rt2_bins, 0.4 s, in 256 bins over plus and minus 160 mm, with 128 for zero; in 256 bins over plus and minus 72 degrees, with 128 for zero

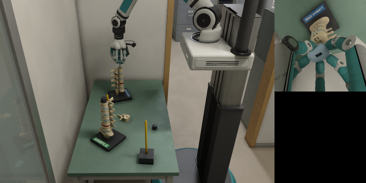R 524 -258 1015, 3 0 -100, 93 36 3, 27, tips 0 -27 146, 28 -9 146, 12 15 146, -11 15 146, -27 -9 146. Base. Camera 396 1250 1679, 1 -86 -51, -100 -1 0

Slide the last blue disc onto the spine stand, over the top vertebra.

0 129 128 126 128 128 128 236 128 128 128 128 128 128 129 129 129 127 129 129 128 127 128 128 128 128
